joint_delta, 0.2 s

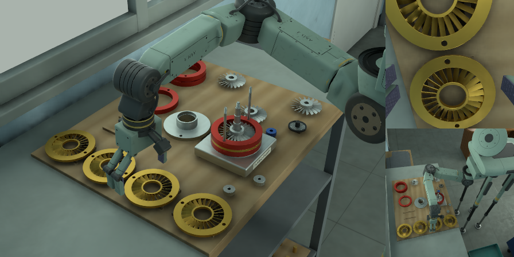R joints 15 104 -89 106 -80 88 -82, 621 299 41, 7 -1 -100, -14 -99 0, 120. Torso joints 617. Base. Camera 23 911 780, 48 -65 -59, -81 -59 -1

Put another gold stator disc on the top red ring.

R503490488511486489502500
